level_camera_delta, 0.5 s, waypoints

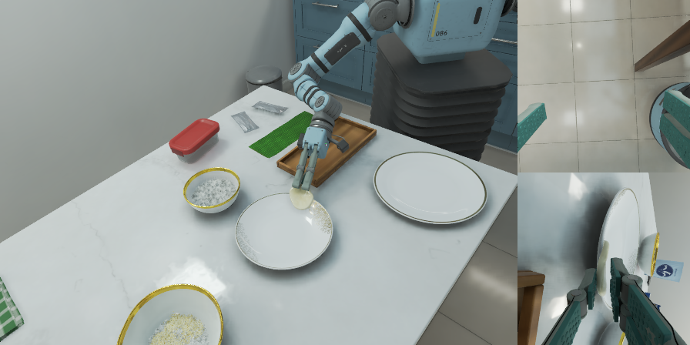R 37 636 669, -39 45 -80, -20 -89 -41, 15. L 753 651 609, -21 95 -22, -68 2 74, 120. Camera 1445, -8 65 75, 99 12 0

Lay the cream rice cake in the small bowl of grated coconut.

R499504497498500501492 L500500500
